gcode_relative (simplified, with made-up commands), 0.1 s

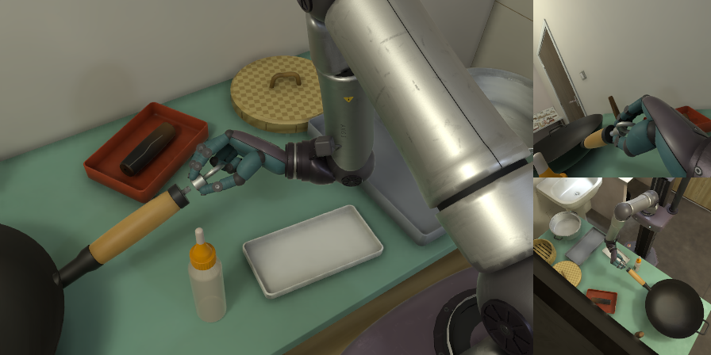R 511 118 1042, 1 94 -34, 91 14 40, 13, tips 14 30 124, 24 56 126, 6 60 125, -10 43 56, -22 42 51. Base. Camera 13 307 1620, 57 -36 -74, -52 -85 1

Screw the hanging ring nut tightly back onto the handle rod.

G91 G1 X-0.6 Y2.4 Z-0.2 A0.0 B0.0 C0.0 S0.0
